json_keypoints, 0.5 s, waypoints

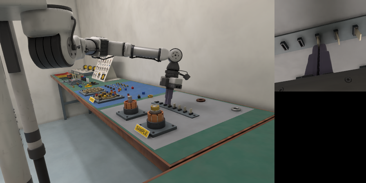R 711 140 36, -24 -2 -97, 9 -100 0, 1. Base. Camera 224 -599 305, 40 89 -23, 90 -42 -8
{"arm": {"points": [739.4, 141.8, 152.0, 709.7, 150.2, 35.5, 711.6, 128.9, 35.5]}, "base": [0.0, 0.0, 0.000]}

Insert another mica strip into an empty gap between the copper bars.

{"arm": {"points": [730.9, 143.7, 180.5, 702.2, 151.6, 63.8, 703.8, 131.5, 63.8]}, "base": [-0.1, 0.0, 0.000]}
